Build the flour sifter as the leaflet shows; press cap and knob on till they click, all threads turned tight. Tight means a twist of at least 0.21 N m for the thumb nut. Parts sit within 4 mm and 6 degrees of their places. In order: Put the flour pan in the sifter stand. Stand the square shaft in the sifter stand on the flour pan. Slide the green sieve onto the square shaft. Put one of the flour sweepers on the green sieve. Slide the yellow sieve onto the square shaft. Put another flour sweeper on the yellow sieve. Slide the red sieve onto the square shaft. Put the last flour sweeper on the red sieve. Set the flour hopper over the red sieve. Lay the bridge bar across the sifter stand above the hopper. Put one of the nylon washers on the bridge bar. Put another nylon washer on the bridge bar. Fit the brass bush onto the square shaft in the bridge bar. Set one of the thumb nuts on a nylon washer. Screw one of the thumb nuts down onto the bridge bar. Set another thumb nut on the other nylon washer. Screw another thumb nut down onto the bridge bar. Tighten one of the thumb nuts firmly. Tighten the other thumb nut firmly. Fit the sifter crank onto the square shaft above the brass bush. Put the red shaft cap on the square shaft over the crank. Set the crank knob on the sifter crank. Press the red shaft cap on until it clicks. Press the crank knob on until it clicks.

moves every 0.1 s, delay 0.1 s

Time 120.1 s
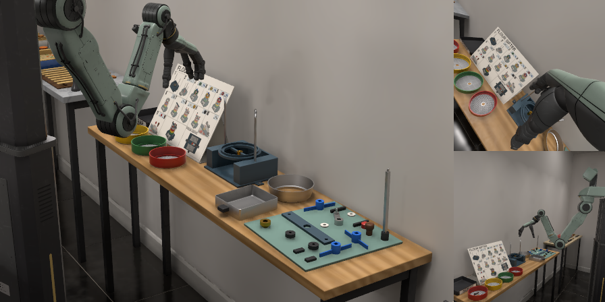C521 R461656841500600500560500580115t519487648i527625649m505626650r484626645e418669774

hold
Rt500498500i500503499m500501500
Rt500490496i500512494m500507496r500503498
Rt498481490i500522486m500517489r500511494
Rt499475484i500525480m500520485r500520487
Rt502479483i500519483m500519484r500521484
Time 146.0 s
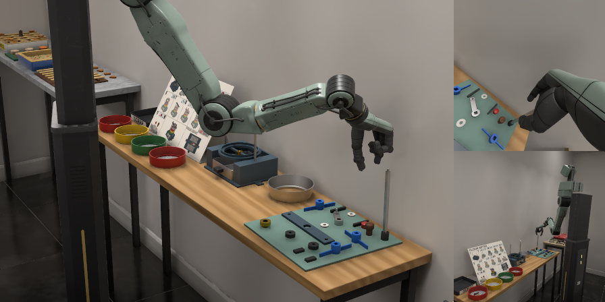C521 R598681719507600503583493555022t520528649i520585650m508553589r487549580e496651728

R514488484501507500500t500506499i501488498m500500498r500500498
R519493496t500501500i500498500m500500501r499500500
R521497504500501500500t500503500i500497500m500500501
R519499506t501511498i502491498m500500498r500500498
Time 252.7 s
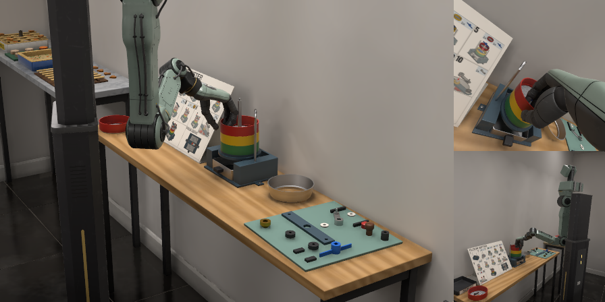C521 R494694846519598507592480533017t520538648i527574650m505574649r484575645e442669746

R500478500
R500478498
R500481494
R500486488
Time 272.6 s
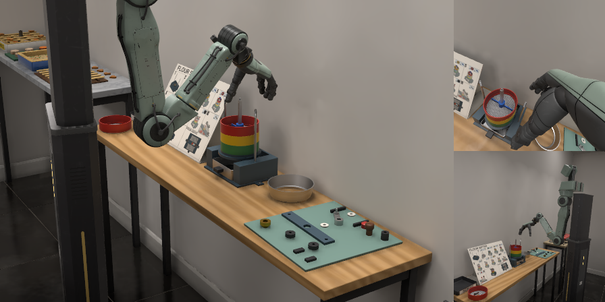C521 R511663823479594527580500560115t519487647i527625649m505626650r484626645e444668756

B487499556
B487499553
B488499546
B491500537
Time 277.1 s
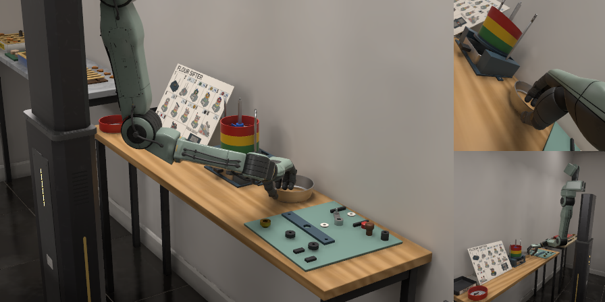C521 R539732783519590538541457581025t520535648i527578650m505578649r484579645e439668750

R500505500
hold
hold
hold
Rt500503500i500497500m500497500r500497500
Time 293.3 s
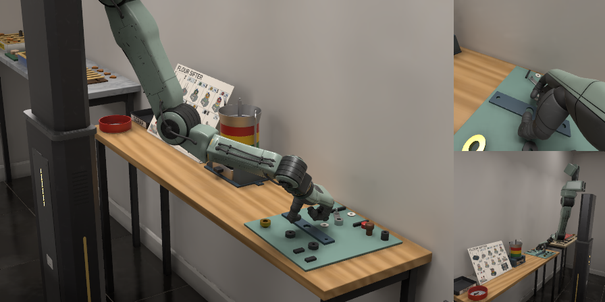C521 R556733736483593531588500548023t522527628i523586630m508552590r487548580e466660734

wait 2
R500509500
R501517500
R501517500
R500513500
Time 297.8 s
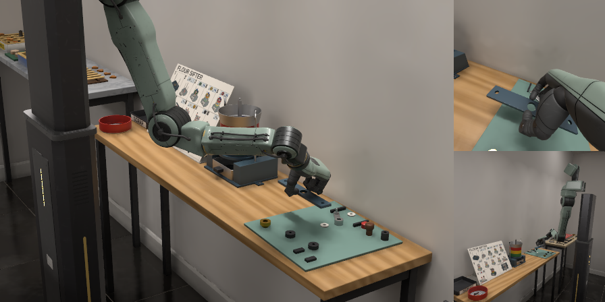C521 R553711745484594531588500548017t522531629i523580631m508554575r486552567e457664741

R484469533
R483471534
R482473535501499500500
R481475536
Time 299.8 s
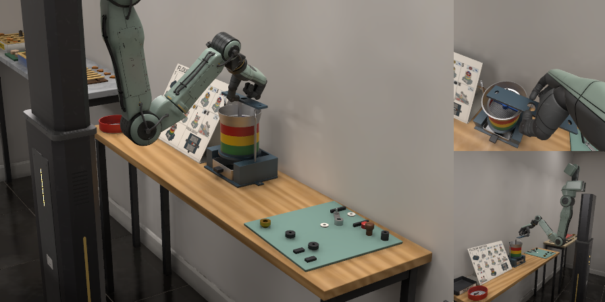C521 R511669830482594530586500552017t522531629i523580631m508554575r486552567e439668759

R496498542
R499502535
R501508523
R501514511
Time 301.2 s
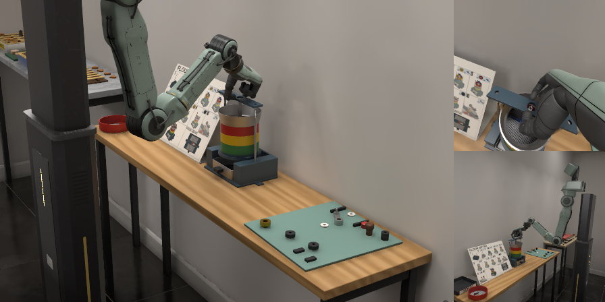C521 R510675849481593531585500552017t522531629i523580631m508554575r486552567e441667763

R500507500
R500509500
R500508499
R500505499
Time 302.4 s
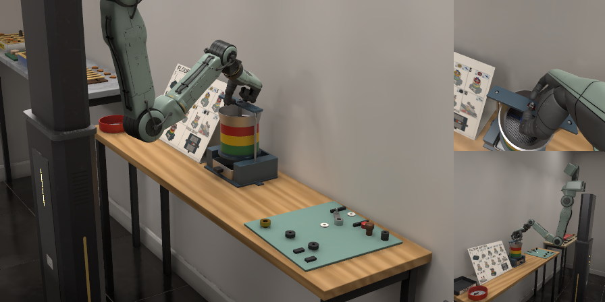C521 R510679849482593531585499552017t522531629i523580631m508554575r486552567e439668761

R500513500
R499510500
R499506500
hold
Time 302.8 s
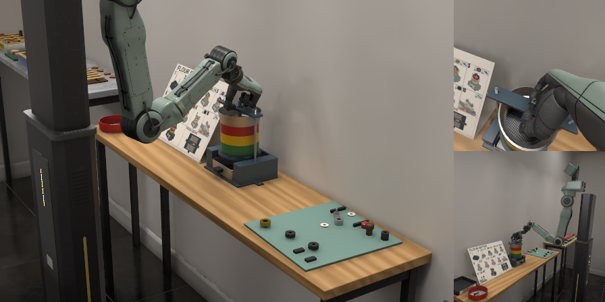C521 R510685849482593531585499552017t522531629i523580631m508554575r486552567e438668760

hold
Rt501509497i502491497
Rt500499500i500499500
Ri500501500
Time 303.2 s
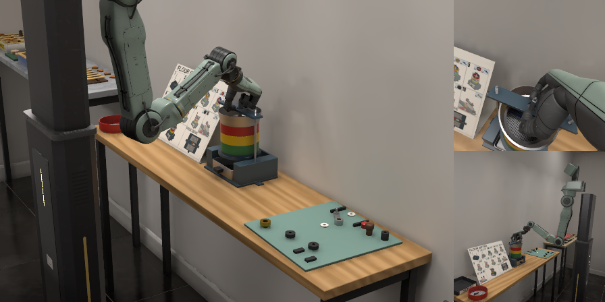C521 R510685849482593531585499552018t522530629i523580631m508554575r486552567e438668760

Rt500499500
Rt500499500i500502500
Rt500498500
Rt500494501i499506500m500500501r500500501
Rt500493500i499507499m500499506r500498506
Rt500496499m500498509r501497508
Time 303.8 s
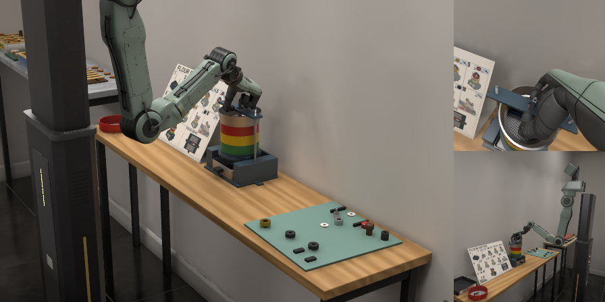C521 R510685849482593531585499552026t522525630i522586631m508553577r486551569e437668760

Rm499499510r500497508
Rm499500507r500499506
Rt500501500m500501505r500500504
R500495500m500500503r500500503
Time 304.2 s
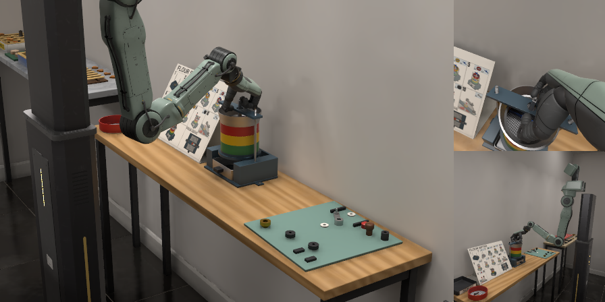C521 R510685849482593531585499552028t522524629i522589630m508552588r486548578e437668760

R500487500
R500481500
R500478500
R500478500
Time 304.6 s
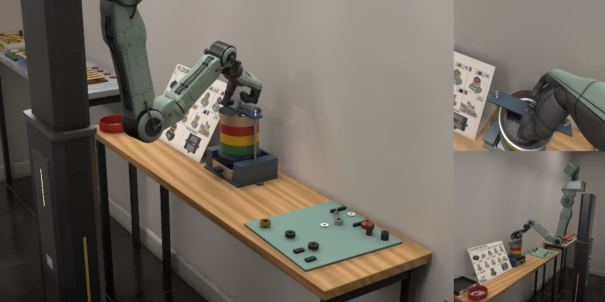C521 R510677849482593531585499552028t522524629i522589630m508552589r486548579e440668762

R501481500
R500488500
R500495500
hold
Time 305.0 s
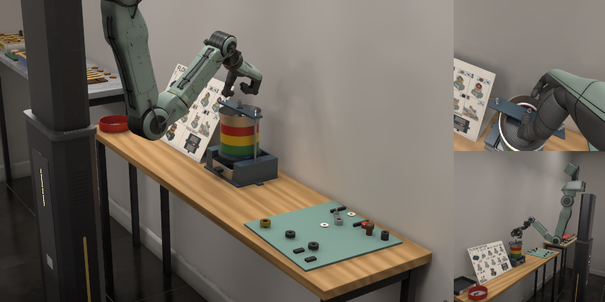C521 R510672849482593531585499552028t522524629i522589630m508552589r486548579e442667764

R500500500
hold
R502497497t500504500i500496500
R506491490t500505500i500495500
R511492480500503500500
R516500470499506499500t500501499i500498499
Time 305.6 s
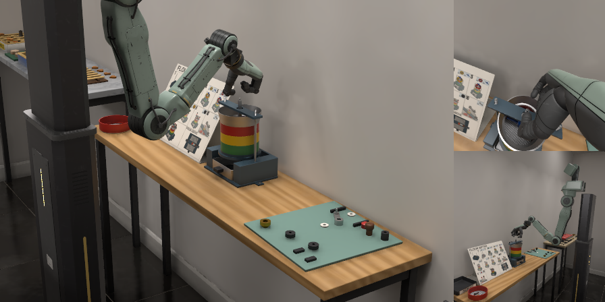C521 R512669846482593531585499552022t522528629i522585630m508552589r486548579e443667764

R520510462497510499500t501505498i501494498m500500497r500501498
R524517455496514499500t500499500i500499500m500500501r500500501
R526523451496518498500t500501500i500498500m500500501r500500501
R526526450495521498500t500499501i500502501
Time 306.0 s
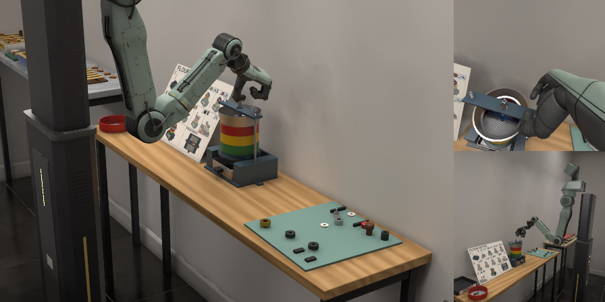C521 R522675828489595530593500536018t522530628i523582630m508552589r486548579e438668758

R526527451494523499500
R526529451493524499500
R526530452492525499500
R527531452492526499500
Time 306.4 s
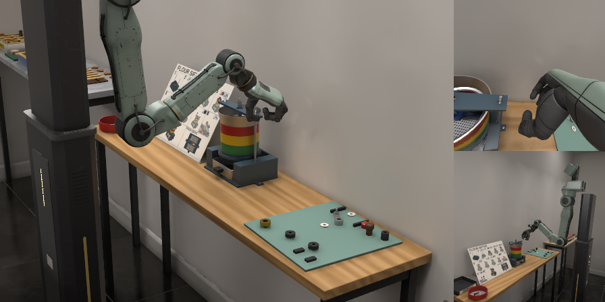C521 R533687806499597524600501503019t522530629i523583630m508552590r486548580e433669754

R527531452492526500500
R527531453493526501500
R527531453493526501500
R527532453493525502500
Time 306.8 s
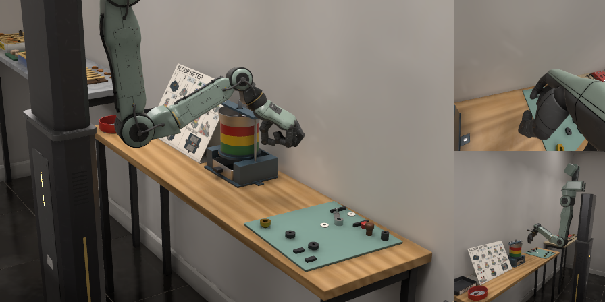C521 R545700784504599514594501465019t522530629i523583630m508552590r486548580e436668755

R527533453493524503500
R527532454494522503500
R528532453495520502500
R528533453495518502500
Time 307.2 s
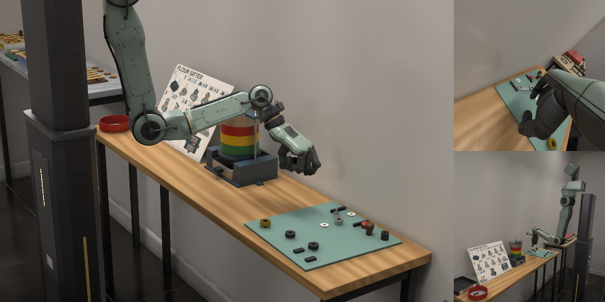C521 R556715763502600505576501435019t522530629i523583630m508552590r486548580e448667757

R526532455496515502500
R525530457497510501500
R521525464498505500500
R515519473499502499500
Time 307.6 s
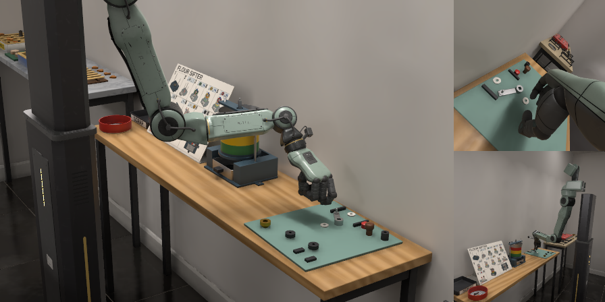C521 R567729744499600500562501422019t522530629i523583630m508552590r486548580e461664755

R509511484
R504504494
hold
hold
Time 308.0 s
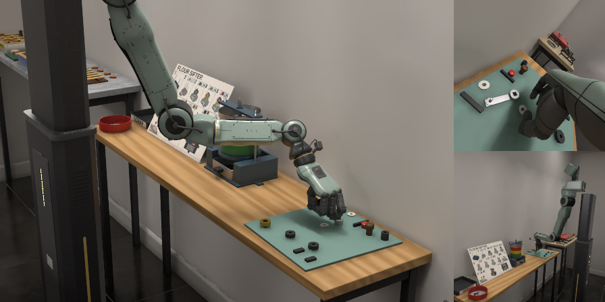C521 R570733738500600500562500421019t522530629i523583630m508552590r486548580e463663754

hold
hold
hold
hold
R500510500
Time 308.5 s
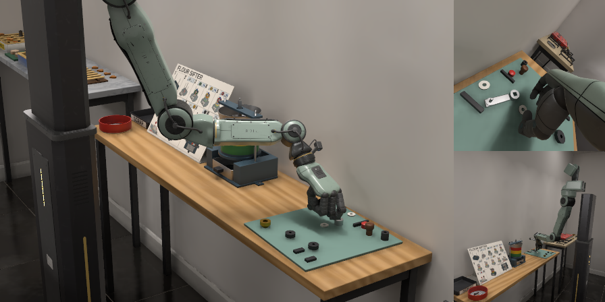C521 R570733738500600500562500421019t522530629i523583630m508552590r486548580e463663754

R501518500
R501518500
R500513500
R500507500
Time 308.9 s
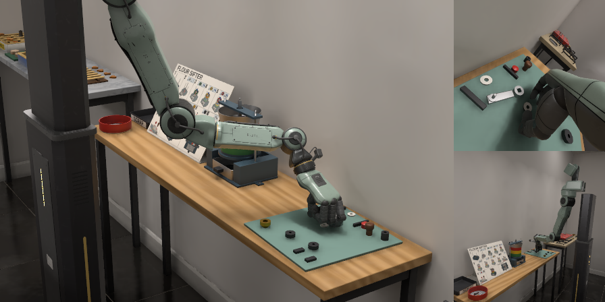C521 R570740738500600500562500421019t522530629i523583630m508552590r486548580e465662754

hold
hold
Rt500502500i500499500
Rt500505500i500496500
hold
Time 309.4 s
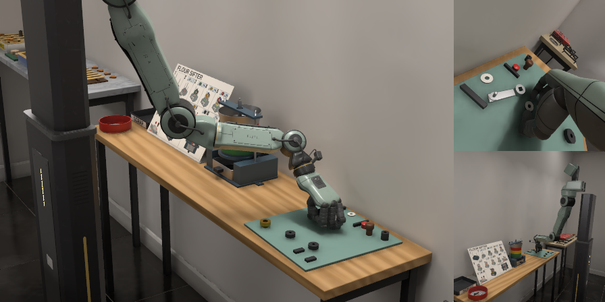C521 R570740738500600500562500421018t523531629i523582630m508552590r486548580e465662754

Ri500496500
Ri501496500
Rt500501500i501496500
Rt500502500i501496500
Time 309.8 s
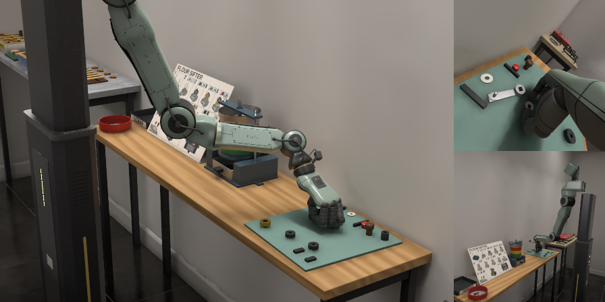C521 R570740738500600500562500421011t523535629i524577630m508552590r486548580e465662754

Rt500503500i500496500
Rt500503500i500496500
Rt500503500i500496500
Rt500500499i500499499r500500499
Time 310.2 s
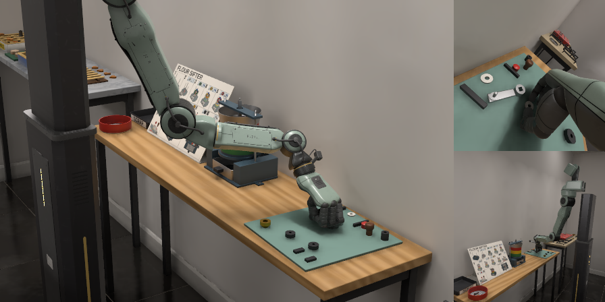C521 R570740738500600500562500421007t523537629i524574631m508552590r486548580e465662754

Rt500503498i501496498m500500497r500500497
Rt500505497i501494497m500500496r500500496
Rt500506497i501494497
Rt500507497i501492497m500500496r500500496
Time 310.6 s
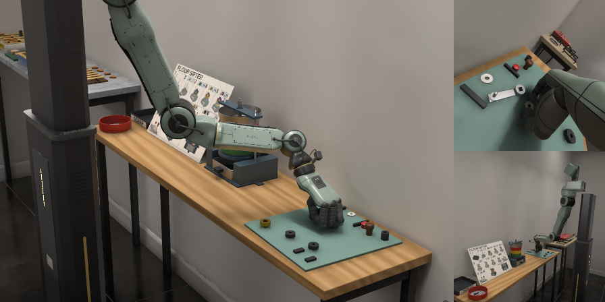C521 R570740738500600500562500421007t522537628i524573630m508552586r486548577e465662754

Rm500500496
Rm500500496r500500497
Rm500500496r500501497
hold
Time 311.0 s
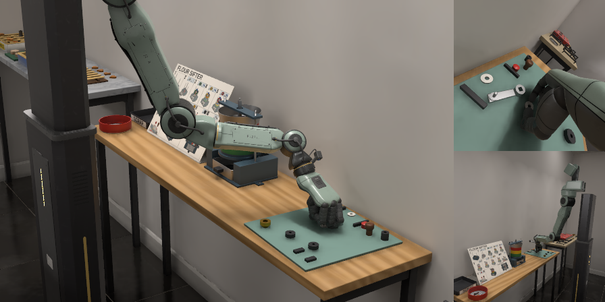C521 R570740738500600500562500421007t522537629i524573631m508552582r486548573e465662754

R499499501m500500496r500501497
R500494501
R500487501m500501497r500501497
R496478506500499501500
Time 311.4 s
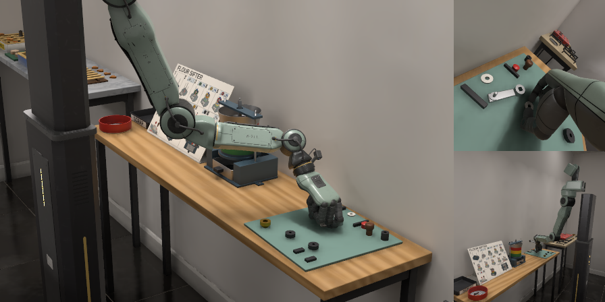C521 R570737738500600500562500421007t522537629i524573631m508553577r486550569e464662754

R492471514500498501500
R486465526500494500500m500501499r500501499
R480461537500489500500
R476460544500484501500
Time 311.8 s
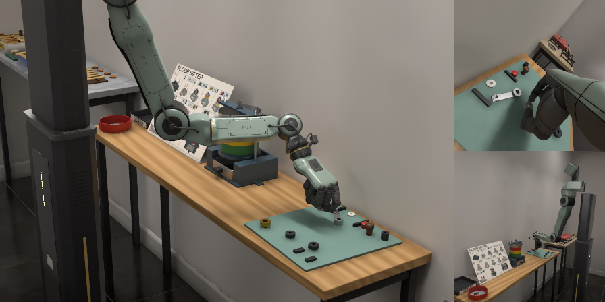C521 R566725746500600500567499426008t522537629i524573631m508554576r486551568e455665756

R474461548501481501500
R473462550501479501500
R473462551500478501500
R473463551500477501500
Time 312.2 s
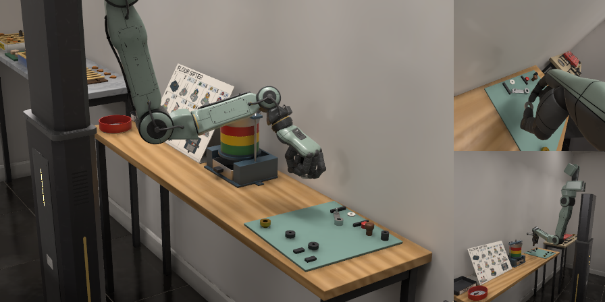C521 R555707767500600499585499448008t522537629i524573631m508554576r486551567e444667757

R473464551501476501500
R473465552501476501500
R473465553501477501500
R472466553501478501500
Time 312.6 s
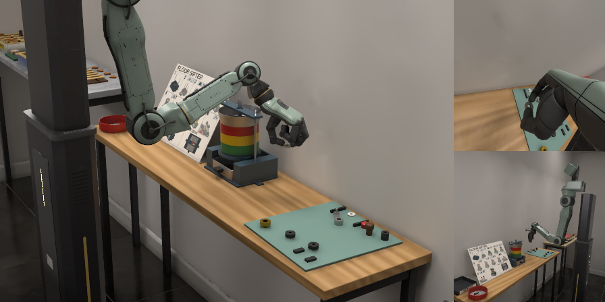C521 R543691790501600499598499480008t522537629i524573631m508554576r486551567e441668758

R472467553501480501500
R472469554501483501500
R473471554501486502500
R475479547500491502500
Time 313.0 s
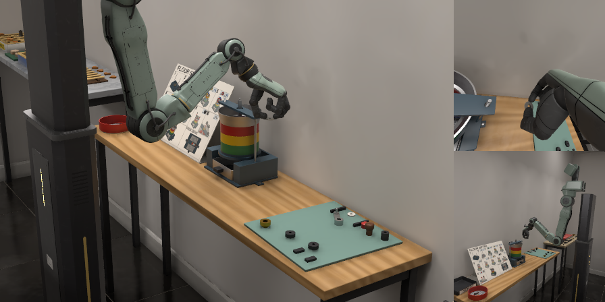C521 R531677813501600499600499508008t522537629i524573631m508554576r486551567e444667764

R480488538500496501500
R488501524
R495511510
R499509502
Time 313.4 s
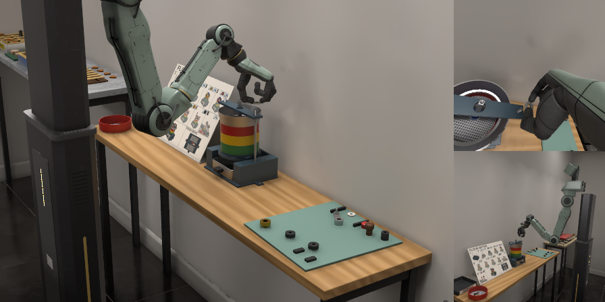C521 R524674827500600499599500513008t522537629i524573631m508554576r486551567e444666768

R500503500
hold
hold
hold
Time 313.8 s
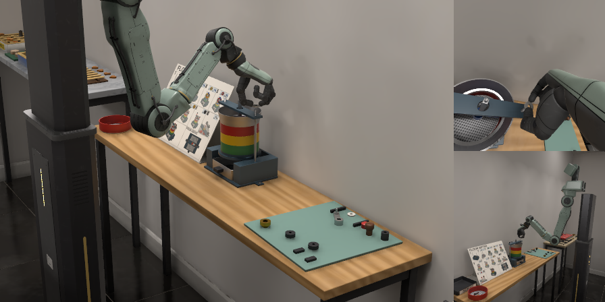C521 R524676827500600499599500513008t522537629i524573631m508554576r486551567e444666768

hold
hold
R500503500502500499500
R500505500503500499500
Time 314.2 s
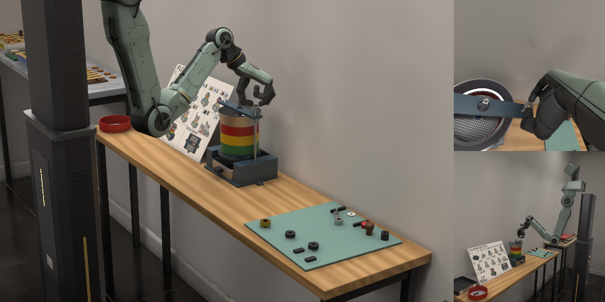C521 R524676827500600501599500514008t522537629i524573631m508554576r486551567e444666767

R499505500503500499500
R500505500
R500506499
R500505500
